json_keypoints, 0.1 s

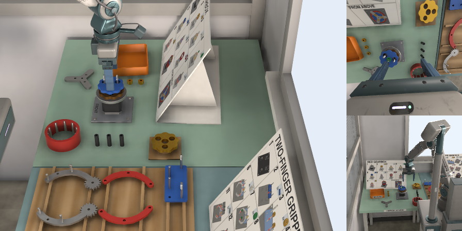R 445 267 170, 1 0 -100, 1 -100 0, 90. Base. Camera 631 -1023 1104, -1 77 -64, 100 1 0
{"arm": {"points": [443.3, 266.8, 290.1, 444.3, 321.7, 170.1, 445.1, 212.1, 170.0]}, "base": [0.0, 0.0, 0.000]}

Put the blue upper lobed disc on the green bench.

{"arm": {"points": [432.5, 312.2, 274.9, 433.2, 367.2, 155.0, 434.0, 257.6, 154.8]}, "base": [0.0, 0.1, 0.000]}
